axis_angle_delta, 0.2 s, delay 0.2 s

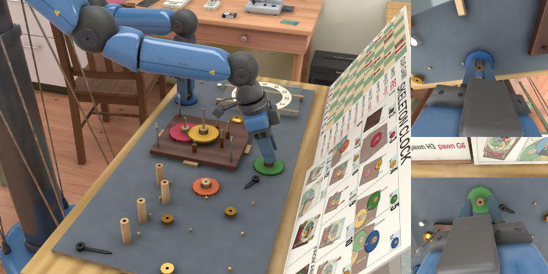R 694 -91 54, 34 6 -94, 18 -98 0, 37. L 391 152 27, -1 0 -100, -34 -94 1, 19. Base. Camera 822 -965 685, -26 79 -56, 95 31 0

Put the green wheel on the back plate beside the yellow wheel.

right position: 0.0 0.0 -0.3
left position: 0.0 0.0 0.0; gripper: 0.0
base: 0.0 0.0 0.0
